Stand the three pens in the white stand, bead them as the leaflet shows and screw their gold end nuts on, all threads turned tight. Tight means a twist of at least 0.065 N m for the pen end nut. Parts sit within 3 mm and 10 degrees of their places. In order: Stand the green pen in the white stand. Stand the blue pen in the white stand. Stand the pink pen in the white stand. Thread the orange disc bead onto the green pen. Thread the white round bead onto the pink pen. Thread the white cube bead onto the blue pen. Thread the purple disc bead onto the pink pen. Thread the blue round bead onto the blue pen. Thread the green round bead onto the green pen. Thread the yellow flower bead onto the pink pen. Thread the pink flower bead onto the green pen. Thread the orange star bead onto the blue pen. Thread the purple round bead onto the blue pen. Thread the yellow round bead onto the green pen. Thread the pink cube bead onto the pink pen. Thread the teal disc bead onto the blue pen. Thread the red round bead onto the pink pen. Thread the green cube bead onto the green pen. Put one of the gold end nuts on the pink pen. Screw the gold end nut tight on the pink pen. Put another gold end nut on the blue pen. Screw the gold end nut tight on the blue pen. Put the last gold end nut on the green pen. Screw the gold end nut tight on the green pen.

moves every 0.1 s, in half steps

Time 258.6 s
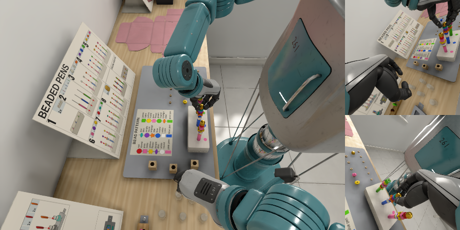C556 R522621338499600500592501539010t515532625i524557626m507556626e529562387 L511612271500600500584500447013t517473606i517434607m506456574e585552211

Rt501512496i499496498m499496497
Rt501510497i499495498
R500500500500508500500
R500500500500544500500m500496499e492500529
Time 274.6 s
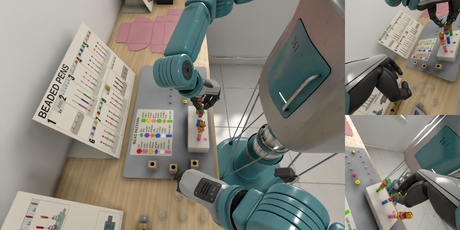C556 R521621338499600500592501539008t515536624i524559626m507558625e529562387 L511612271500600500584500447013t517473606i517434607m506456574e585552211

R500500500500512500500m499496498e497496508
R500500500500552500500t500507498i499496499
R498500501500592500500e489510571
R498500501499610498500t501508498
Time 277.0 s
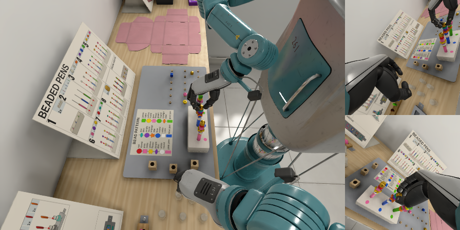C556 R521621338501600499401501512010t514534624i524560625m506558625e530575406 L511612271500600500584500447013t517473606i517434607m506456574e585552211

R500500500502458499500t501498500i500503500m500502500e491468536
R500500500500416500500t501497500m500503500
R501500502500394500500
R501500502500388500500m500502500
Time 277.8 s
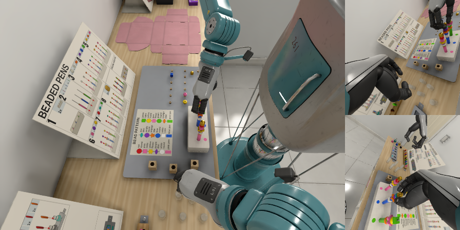C556 R522622338501600502459502409017t515531624i524563625m506563625e531559431 L511612271500600500584500447013t517473606i517434607m506456574e585552211

R497498499497424499500
R499498498500426500500
R497498499500426500500e495520480
R499498498500424500500e498556474
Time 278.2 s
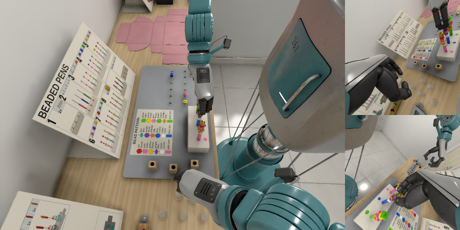C556 R521621338500600502513502401017t515531624i524563625m506563625e530557429 L511612271500600500585500447013t517473606i517434607m506456574e585552211

R502500499499412498500
R500502500499398498500
R500500500500390500500
R502500499500388500500
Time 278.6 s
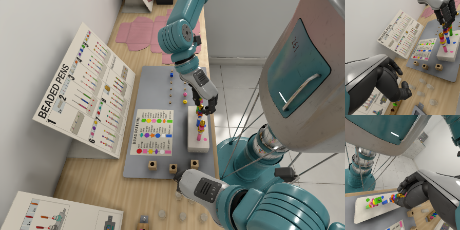C556 R521621338500600501574501433017t515531624i524563625m506563625e528566416 L511612271500600500585500447013t517473606i517434607m506456574e585552211

R502500499500388500500e492490390
R500502500501388502500
R497500499502388504500
R500500500502392504500t500502500i500498500m500498500e511480411
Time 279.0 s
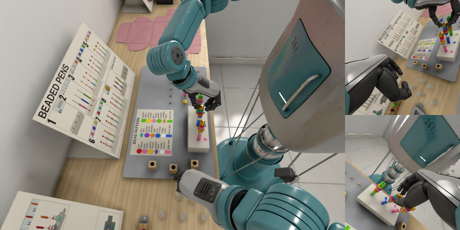C556 R521621338500600499600500498017t515531624i524563625m506563625e528564394 L511612271500600500585500447013t517473606i517434607m506456574e585552211

R500500500504428503500t500505500i500496500m500495500
Ri500496500
R496502502501494502500t500505500i500495500m500495500
Rt500500499i500495500m500495500
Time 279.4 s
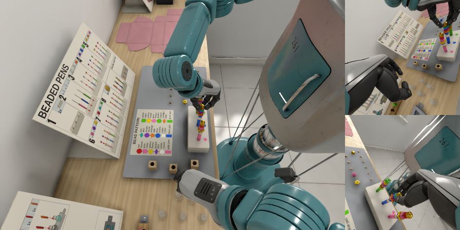C556 R521621338499600500592501539010t515534625i524559625m506559625e529562387 L511612271500600500584500446013t517473606i517434607m506456574e585552211

R500500500t500502499i500499499m500499499
Rt501507498i499499499m500499499
Rt501512497i499498499m500498498
Rt501512497i499497499
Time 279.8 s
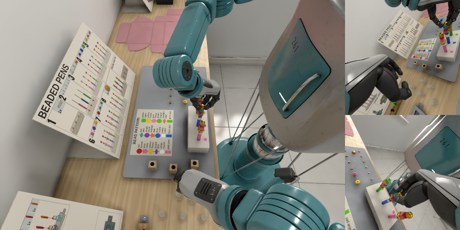C556 R521621338499600500592501539008t515536624i524559625m506558625e529562387 L511612271500600500584500446013t517473606i517434607m506456574e585552211

Ri499495498m500495498
Rt500509497i499494498
R500500500500522500500
R500500500500564500500
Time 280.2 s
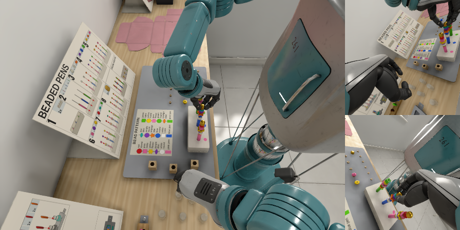C556 R521621338499600500593501538007t515537624i524558625m506558625e529562388 L511612271500600500584500447013t517473606i517434607m506456574e585552211

R499500503500596500500e489512580
R499500503500608500500
R500500500500612500500
R500500500499612498500e506508609
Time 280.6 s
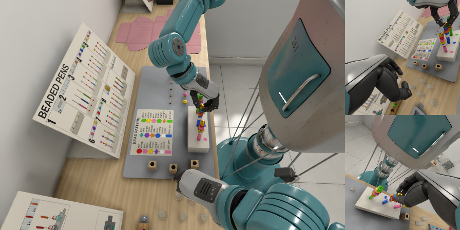C556 R521621338499600502592502461007t515536624i524558625m506558625e527565406 L511612271500600501584500446013t517473606i517434607m506456574e585552211

R500500500497612499500
R500500500498612501500e514486598
R500500500498606501500
R500500500497596499500
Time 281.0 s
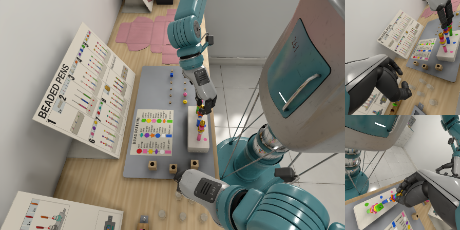C556 R521621338499600502536502407007t515536624i524558625m506558625e529563426 L511612271500600501584500446013t517473606i517434607m506456574e585552211

R500500500497586499500
R503500501499582498500t502510497i499496499e513510529
R503500501500584500500e513538518
R500500500500588500500
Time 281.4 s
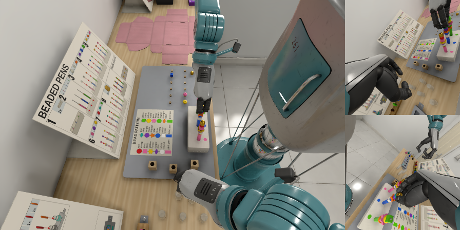C556 R522621338501600502475502403007t515536624i524558625m506558625e532564432 L511612271500600500584500447013t517473606i517434607m506456574e585552211

R497500499498598501500
R499500498498608501500
R499500498499612503500
R497500499501612502500e491542411
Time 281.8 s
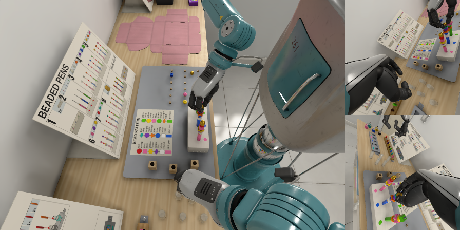C556 R521621338501600500416501446007t515536624i524558625m506558625e532574425 L511612271500600500584500447013t517473606i517434607m506456574e585552211

R499500498502612499500
R500500500502602499500t502507498i499497499m500496499e493512401
R502500499503562501500t500502500i500499500m500499500e491488437
R500500500504524503500t500499500i500501500m500501500e491478473
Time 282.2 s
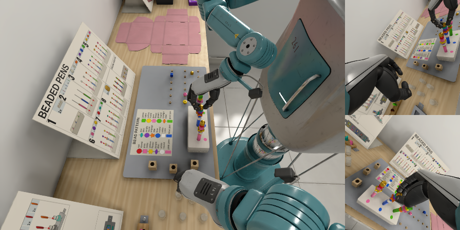C556 R521621338501600498401501510008t515536624i524558625m507558625e530577407 L511612270500600500584500447013t517473606i517434607m506456574e585552211

R501500502t500499500i500501500m500502500
R499500503502490499500t500498500i500502500m500502500e493480508
R500500500502448499500t500498500i500503500m500503500
R500500500500410500500t500497500i500504500m500503500
